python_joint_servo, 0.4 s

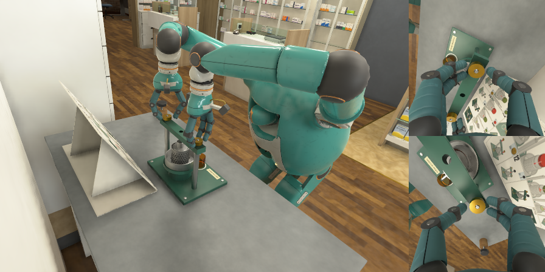R joints 132 54 -81 94 -70 93 -91, 508 -75 208, 1 1 -100, 94 -34 1, 35, tips 0 -27 145, 12 25 147, -12 26 146. L joints 145 60 -99 102 -61 82 98, 480 98 205, 0 -1 -100, 85 52 -1, 35, tips 0 26 146, 12 -26 147, -12 -25 147. Torso joints 376. Base. Camera 772 640 590, -43 -74 -52, -89 46 8
right.servo_j([2.299, 0.951, -1.410, 1.640, -1.228, 1.617, -1.594])
right.gripper.move(0.035)
right.move_thumb(0.000, -0.027, 0.145)
right.move_index(0.012, 0.025, 0.147)
right.move_middle(-0.012, 0.026, 0.146)
left.servo_j([2.523, 1.053, -1.724, 1.783, -1.066, 1.430, 1.708])
left.gripper.move(0.035)
left.move_thumb(0.000, 0.026, 0.146)
left.move_index(0.012, -0.026, 0.147)
left.move_middle(-0.012, -0.025, 0.147)
torso.move(0.376)
base.move(0.000, 0.000, 0.000)

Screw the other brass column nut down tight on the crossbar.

right.servo_j([2.302, 0.951, -1.414, 1.641, -1.227, 1.615, -1.553])
right.gripper.move(0.006)
right.move_thumb(0.000, -0.013, 0.141)
right.move_index(0.012, 0.012, 0.143)
right.move_middle(-0.012, 0.014, 0.144)
left.servo_j([2.517, 1.053, -1.717, 1.783, -1.071, 1.433, 1.669])
left.gripper.move(0.023)
left.move_thumb(0.000, 0.018, 0.145)
left.move_index(0.012, -0.018, 0.146)
left.move_middle(-0.012, -0.018, 0.146)
